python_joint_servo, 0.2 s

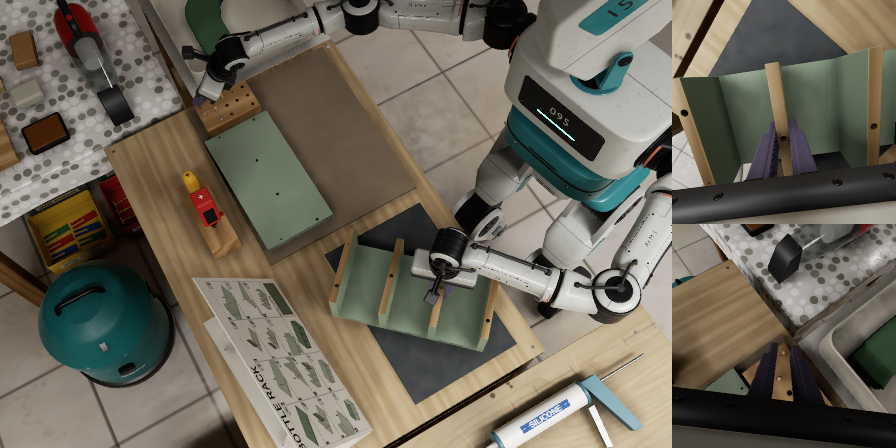R joints 85 55 -88 35 70 -63 -138, 587 -717 96, 27 -42 -86, -84 -55 0, 20. L joints 90 17 -89 80 90 -93 -82, 501 55 105, -1 2 -100, 55 -83 -2, 15. Torso joints 333. Base. Camera 937 314 1628, -22 -32 -92, -75 66 -5
right.servo_j([1.477, 0.968, -1.533, 0.614, 1.228, -1.091, -2.410])
right.gripper.move(0.020)
left.servo_j([1.570, 0.288, -1.547, 1.404, 1.566, -1.617, -1.438])
left.gripper.move(0.015)
torso.move(0.333)
base.move(0.000, 0.000, 0.000)

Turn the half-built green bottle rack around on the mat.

right.servo_j([1.475, 0.973, -1.534, 0.623, 1.228, -1.090, -2.405])
left.servo_j([1.570, 0.298, -1.535, 1.465, 1.566, -1.603, -1.108])
left.gripper.move(0.000)
torso.move(0.334)
